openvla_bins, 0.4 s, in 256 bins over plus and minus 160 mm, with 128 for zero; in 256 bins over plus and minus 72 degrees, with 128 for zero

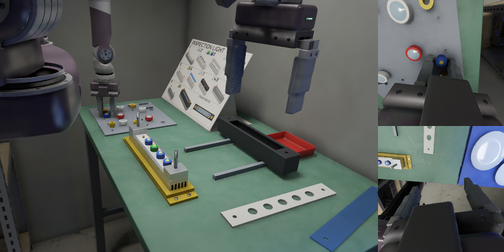R 107 -47 424, -5 92 39, 69 32 -65, 94. L -306 -47 1076, -6 92 39, -100 -2 -8, 33. Base. Camera 405, 5 -92 -39

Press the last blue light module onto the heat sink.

128 128 128 128 128 128 255 128 128 128 128 128 128 0 128 128 128
